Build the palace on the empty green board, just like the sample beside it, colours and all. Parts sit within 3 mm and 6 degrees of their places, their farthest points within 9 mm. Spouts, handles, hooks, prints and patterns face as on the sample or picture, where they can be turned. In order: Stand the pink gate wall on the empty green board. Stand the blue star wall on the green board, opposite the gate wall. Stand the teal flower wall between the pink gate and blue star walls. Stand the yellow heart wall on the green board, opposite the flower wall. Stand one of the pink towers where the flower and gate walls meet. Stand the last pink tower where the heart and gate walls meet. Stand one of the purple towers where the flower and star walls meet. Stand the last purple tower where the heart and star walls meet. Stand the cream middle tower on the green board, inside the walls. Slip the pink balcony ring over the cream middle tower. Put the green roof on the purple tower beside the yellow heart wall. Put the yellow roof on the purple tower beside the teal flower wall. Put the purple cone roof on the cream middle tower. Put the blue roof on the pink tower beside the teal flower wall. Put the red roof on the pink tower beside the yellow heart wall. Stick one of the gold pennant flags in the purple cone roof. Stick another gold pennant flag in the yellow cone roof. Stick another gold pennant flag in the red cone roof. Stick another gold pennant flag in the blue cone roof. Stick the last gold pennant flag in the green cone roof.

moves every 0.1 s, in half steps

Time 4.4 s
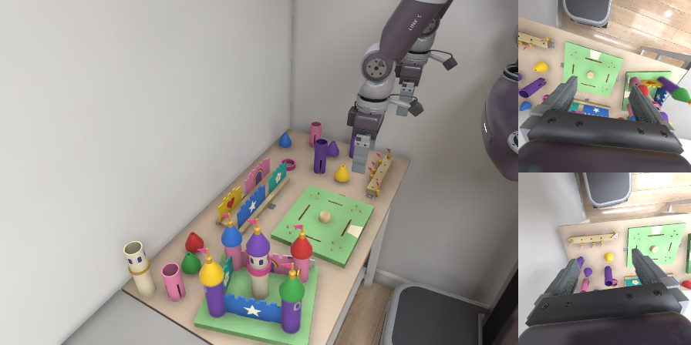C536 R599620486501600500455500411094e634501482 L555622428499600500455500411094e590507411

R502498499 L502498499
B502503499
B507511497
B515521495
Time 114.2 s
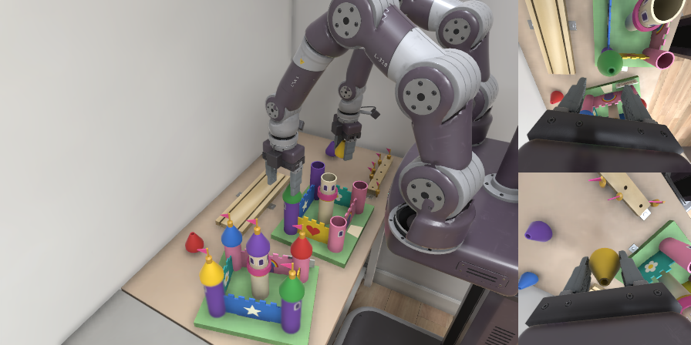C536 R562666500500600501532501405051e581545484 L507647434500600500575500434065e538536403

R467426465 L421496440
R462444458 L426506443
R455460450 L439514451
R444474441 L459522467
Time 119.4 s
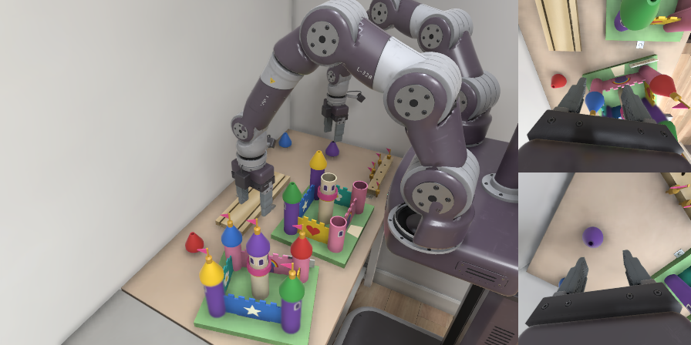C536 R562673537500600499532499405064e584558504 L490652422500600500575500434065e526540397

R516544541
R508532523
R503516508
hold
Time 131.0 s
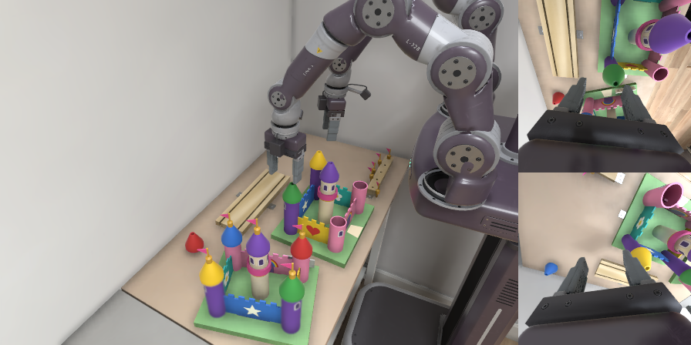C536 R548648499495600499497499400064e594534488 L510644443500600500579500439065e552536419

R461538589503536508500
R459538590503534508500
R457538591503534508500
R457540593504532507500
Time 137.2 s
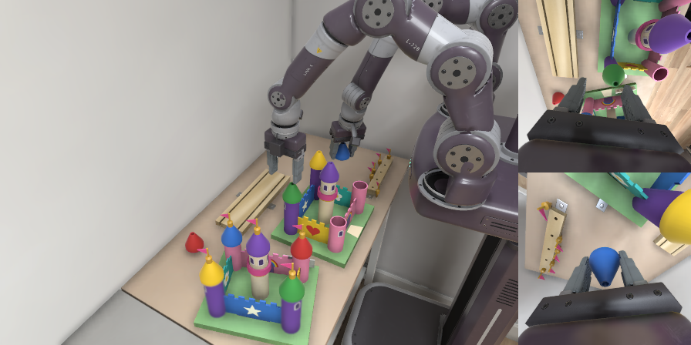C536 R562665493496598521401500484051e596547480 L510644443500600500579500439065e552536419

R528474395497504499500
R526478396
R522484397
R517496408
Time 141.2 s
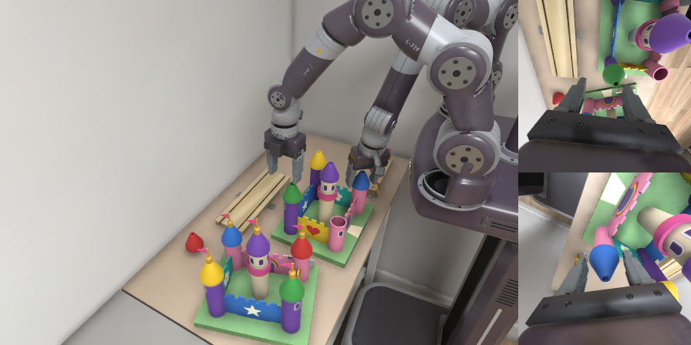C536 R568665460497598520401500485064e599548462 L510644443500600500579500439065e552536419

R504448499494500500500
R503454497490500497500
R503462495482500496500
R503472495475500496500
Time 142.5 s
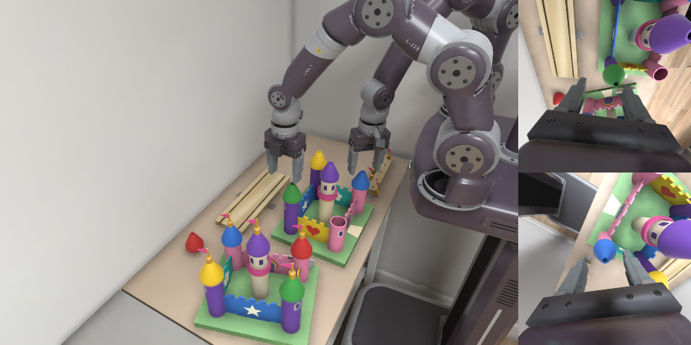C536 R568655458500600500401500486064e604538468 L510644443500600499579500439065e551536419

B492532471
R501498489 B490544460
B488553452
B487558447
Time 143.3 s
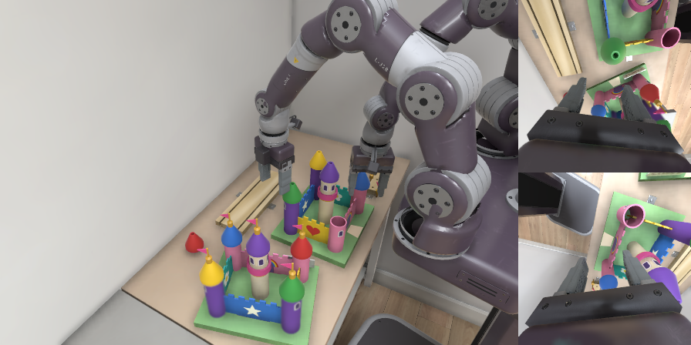C536 R563655432500600501401500513064e600538432 L502644433500600500559500420065e536536399

B492534468
B495521480
hold
hold
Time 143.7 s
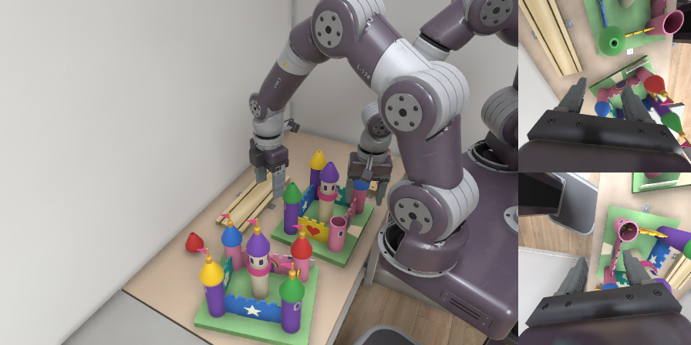C536 R560655426500600501402500519064e598538424 L500644431500600500554500416065e531536395

hold
hold
R498498494500500500500
hold
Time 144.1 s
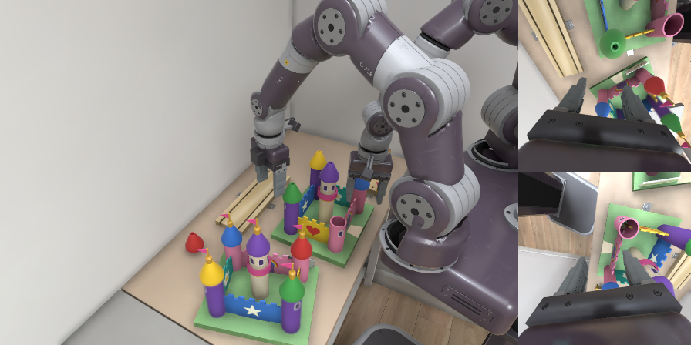C536 R561655427500600500402500519064e598538425 L500644432500600500554500416065e531536395

hold
hold
hold
hold
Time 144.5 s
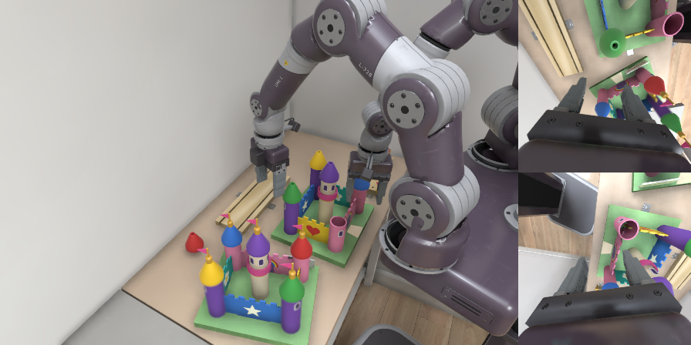C536 R560655427500600500402500519064e598538424 L500644432500600500554500416065e531536395

R509490514500494500461 L482506498500502500500
R515482533500486500500 L461514496502506499500
R524482557500476500500e513480527 L440524497502508499500e482514502
R533488578502470499500e514482535 L423532497500510500500e448544509
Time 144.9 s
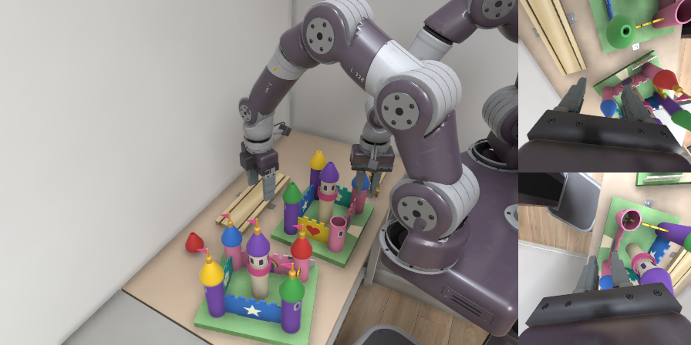C536 R563652434500600500400500509025e601536428 L492647431500600501551500414065e526540396

R536492587502466499500 L412536496500512500500e438550510
R537494589502464499500 L410536495501512502500
R538496588502462499500 L410536495501512502500
R541498590504462499500 L411536494501512502500
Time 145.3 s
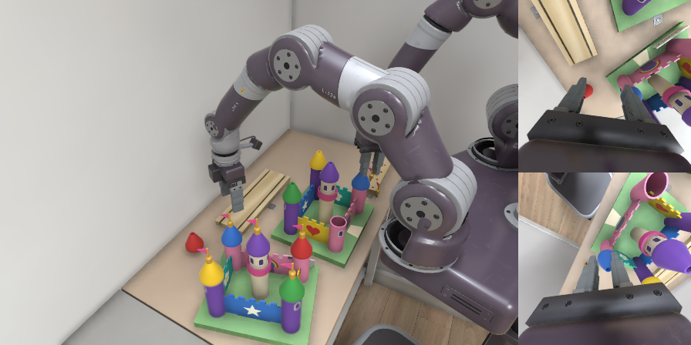C536 R571651452499600499402499482025e605534437 L473656431501600500543500410065e513552398

R541500590504464499500 L413540494501510502500
R541500590501464497500 L416546495501510502500
R539498590501464497500 L421552497501510502500
R537500589504464499500 L429556497501510504500
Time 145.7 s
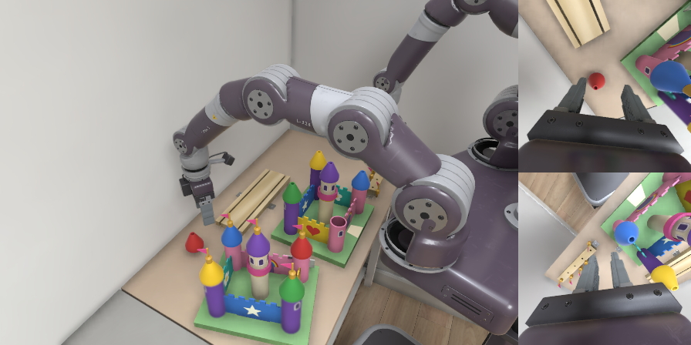C536 R579651472499600499410499457025e608535446 L454666430501600500536499407065e501569399

R536508583504466499500 L448558496501508504500
R535518577504468499500 L465554497
R529532568504472499500 L481542500501502502500
R526544557502476499500 L494530500
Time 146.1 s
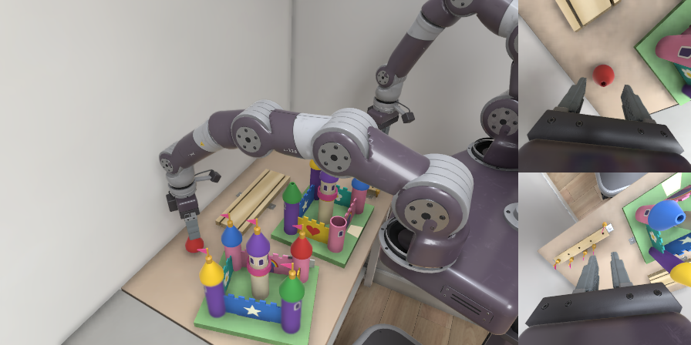C536 R586655488499600500423499437025e609539457 L445677430501600500532500405065e496584399

R522558545502482499500 L500516500
R517572537502486499500
R511578526502490499500
R507576515502494499500
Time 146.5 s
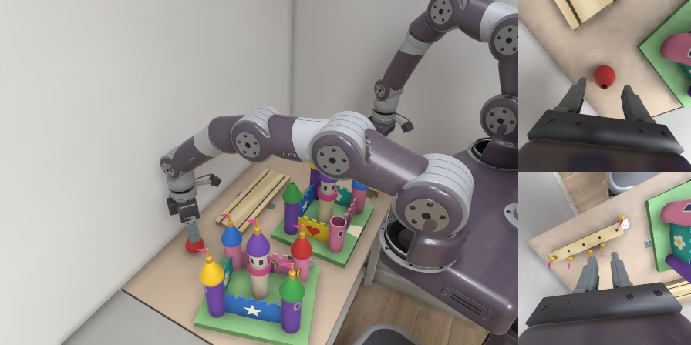C536 R589670496500600499430499428025e606551468 L445680430500600500532500405065e496586399

R504560507
R503540501
R502520499
hold
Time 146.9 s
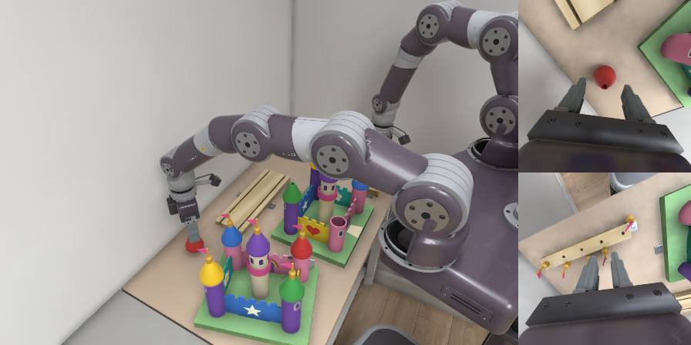C536 R589680497500600500431500428025e604558472 L445680430500600500532500405065e496586399

hold
hold
L502520499
L502542499
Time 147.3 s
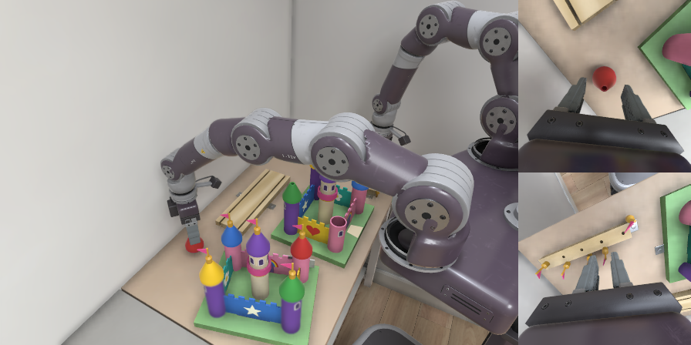C536 R590680497500600500431500428025e604558472 L445683430500600500532500405065e496588399

L501554497
L501554497
L502544499
L502528499
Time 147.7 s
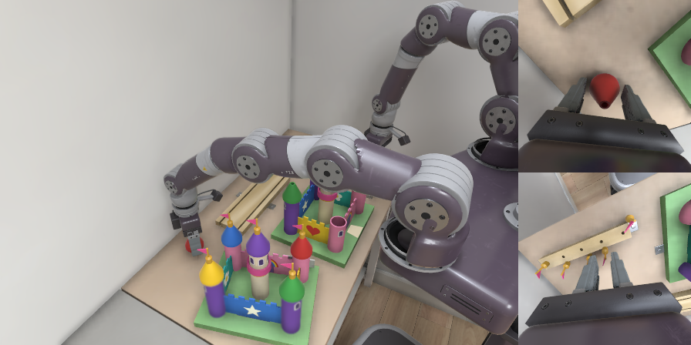C536 R589680497500600500431500428025e604558472 L445694430500600500532500405065e495598399

L502514499
L502502499
hold
L502496499500500500482
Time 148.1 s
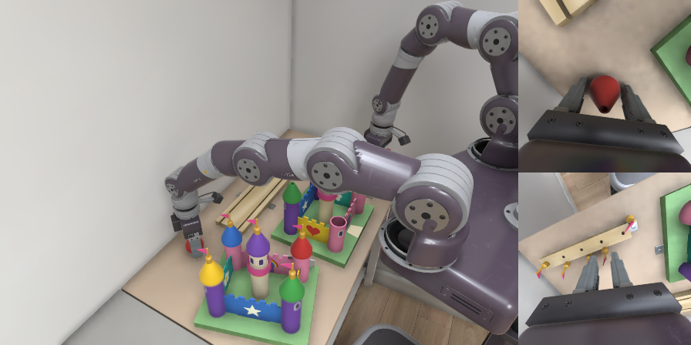C536 R589680497500600500431500428025e604558472 L445695430500600500532500405065e495600399

hold
hold
hold
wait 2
L503474497
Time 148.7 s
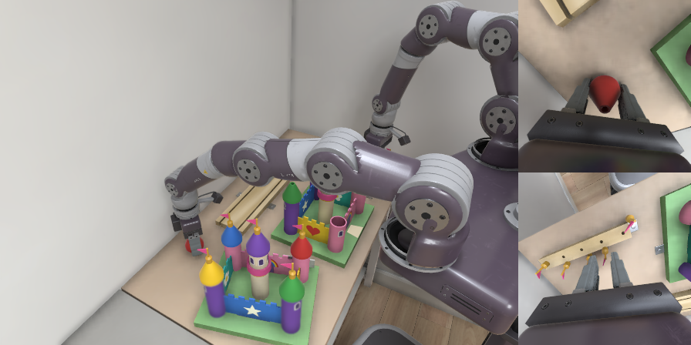C536 R589680497500600500431500428025e604558472 L445694430501600500532500405051e495601399

L504448499
L510420499
L520404497
L528402497
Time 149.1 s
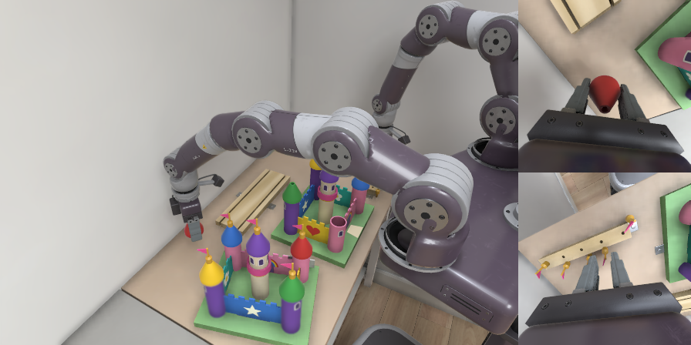C536 R589680497500600500431500428025e604558472 L448677430500600501532501405051e496584399

L537410498
L547420497
L557428493
L566438495
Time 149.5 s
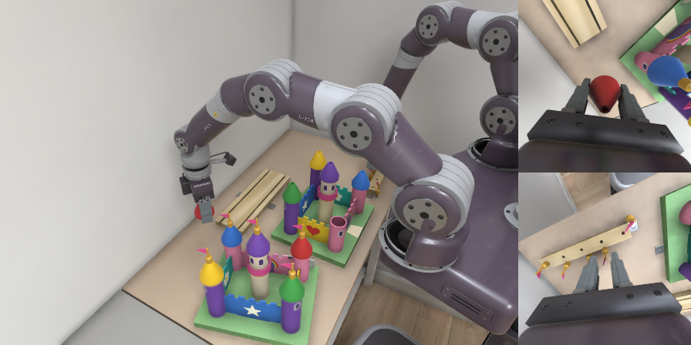C536 R589680497500600500431500428025e604558472 L458661429499600501532501405051e503564397

L577446495
L587454494
L597460493
L603466492
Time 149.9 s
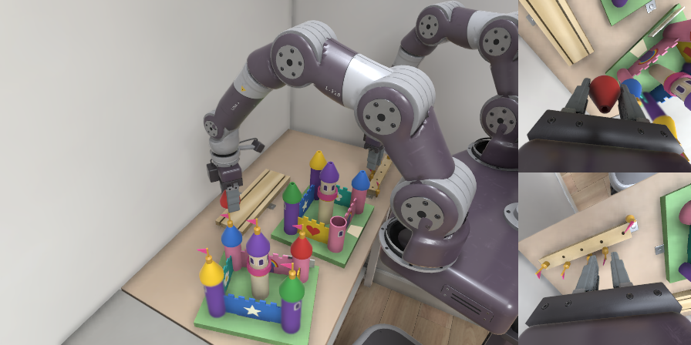C536 R589680497500600500431500428025e604558472 L477652427499600501532501405051e515548396

L606470494
L607472493
L607472491
L609472491
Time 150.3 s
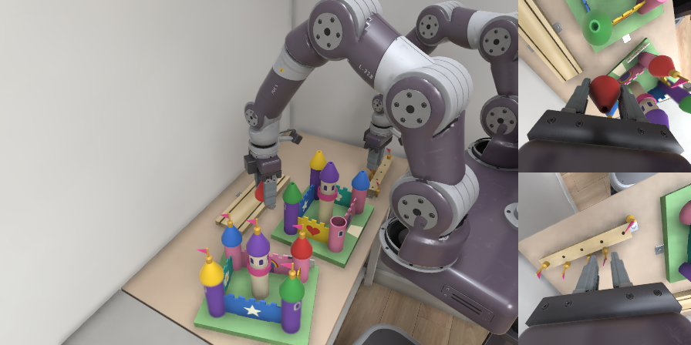C536 R590680497500600500431500428025e604558472 L500646426499600501532501405051e529537393

L607472491499500498500
L606474494
L605478492
L599488492
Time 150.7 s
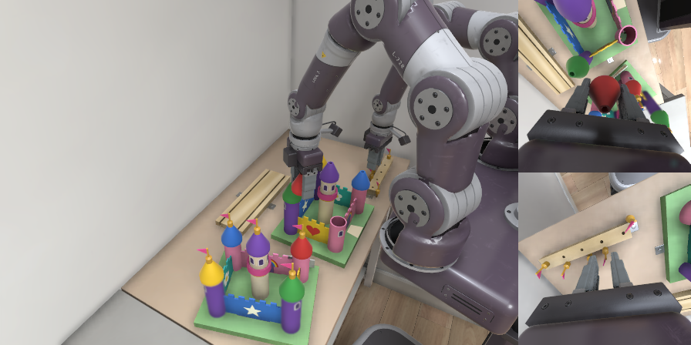C536 R590680497500600500431500428025e604558472 L522641424499600500532501405051e543529388

L590500493499500498500
L578516495
L568530494
L556544496
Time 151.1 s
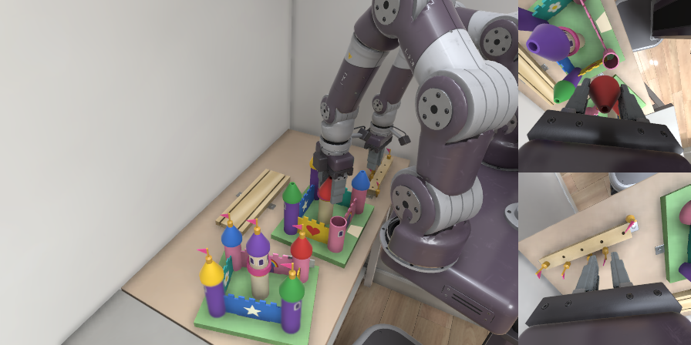C536 R590680497500600500431500428025e604558472 L538646423499600500532500405051e551528388

L545558495
L532570495
L520572497
L510558499
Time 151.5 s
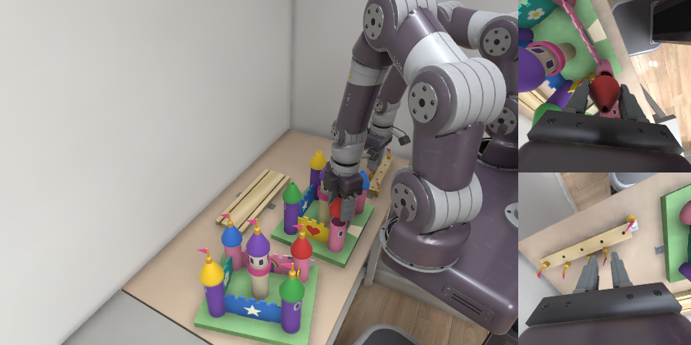C536 R590680497500600500431500428025e604558472 L544661422500600499532499405051e551537399

L504540499
L501520497
L501506497
hold
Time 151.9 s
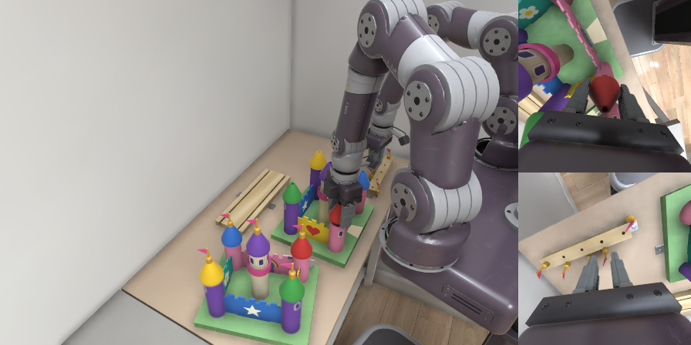C536 R590680497500600500431500428025e604558472 L545665423500600500532500405051e550541402

hold
hold
L501502497
L501504497
L502506499
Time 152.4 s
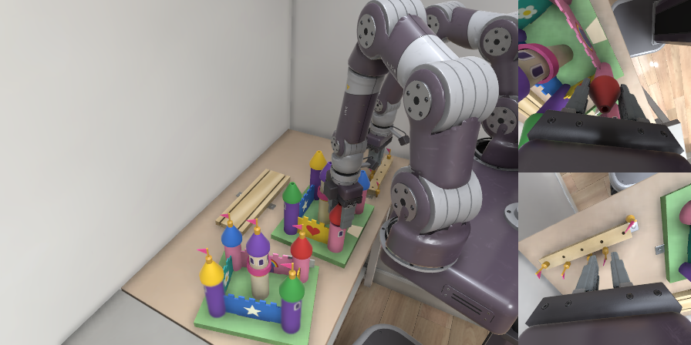C536 R590680497500600500431500428025e604558472 L545665422500600500532500405051e550541403

L500508500
L499510498
L501510497
L501510497
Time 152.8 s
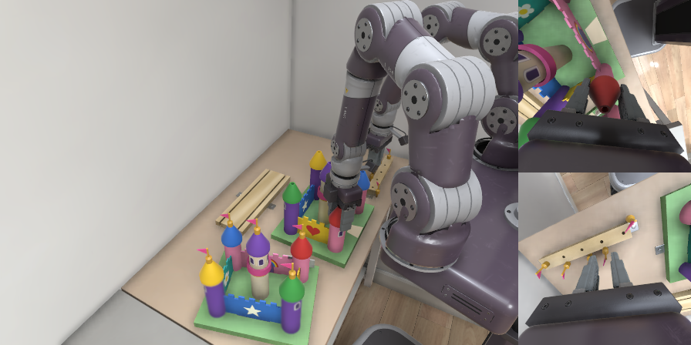C536 R590680497500600500431500428025e604558472 L545668423500600500532500405051e550543404

L501506497
hold
L501498497
hold
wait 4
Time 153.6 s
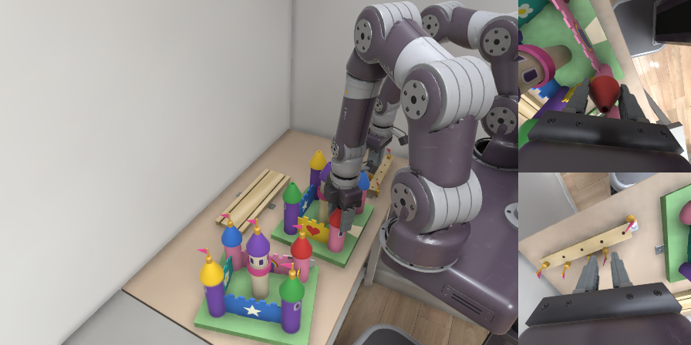C536 R590680497500600500431500428025e604558472 L545668423500600500532500405051e550544405

R496514501500502500500
R493530504
R495540504
R498540501
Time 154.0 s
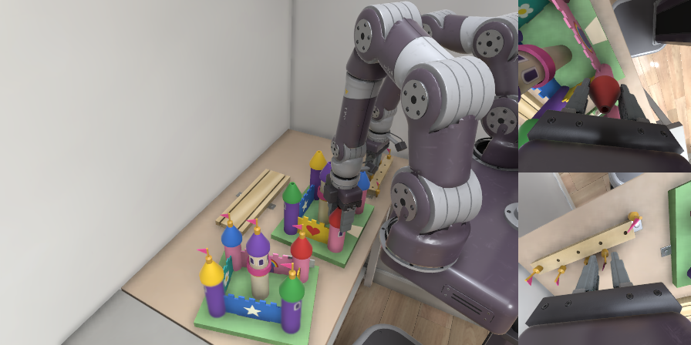C536 R589687498500600499430500428025e602564474 L545668423500600500532500405051e550544405

R499532498
R501520497
R501510497
hold
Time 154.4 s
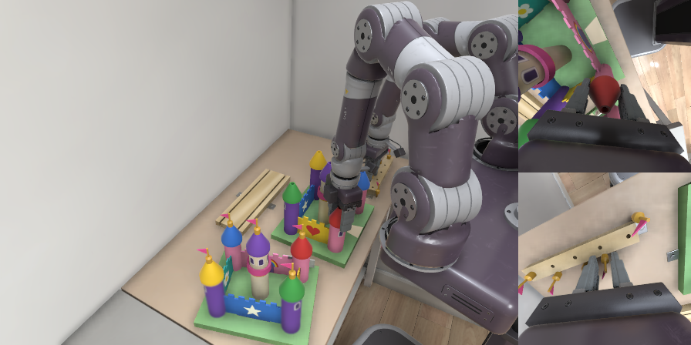C536 R589691498500600500430500428025e602568476 L545668422500600500532500405051e550544405

R499498498
R499496498500500500475 L499500498500500500513
hold
hold
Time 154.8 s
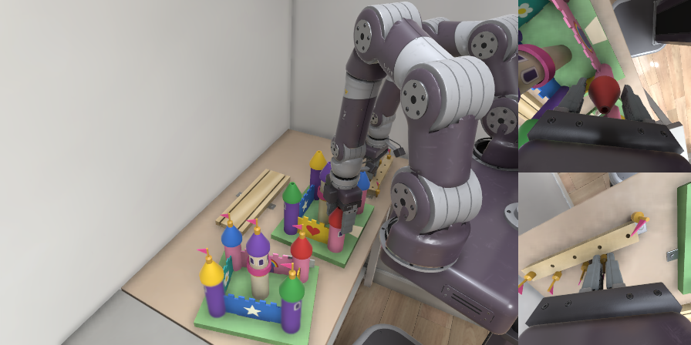C536 R588691498500600500430500428012e601568476 L545668423500600500532500405064e549544405

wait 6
R499498498 L499498496
hold
hold
hold
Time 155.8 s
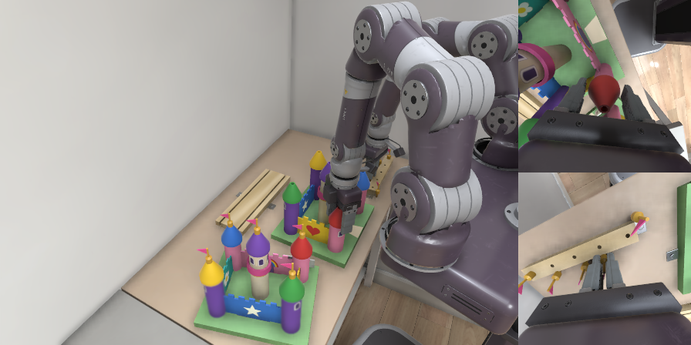C536 R588691498500600500430500428012e601568476 L545668422500600500532500405064e549544405

R501482497 L502474499
R501466496 L501448497
R495452491500504500500 L496434493
R488446483500510500500 L488432489
